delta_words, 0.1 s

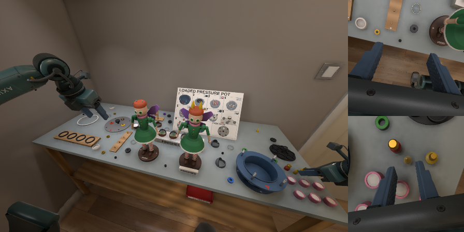R 585 486 298, -13 86 50, 97 0 26, 29. L -316 257 404, 8 95 31, 97 -1 -23, 67. Base. Camera 1286, 0 54 84, 100 0 0

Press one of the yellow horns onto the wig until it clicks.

R left 1 down 21 away 12 tipaway 0 L right 0 B500500500
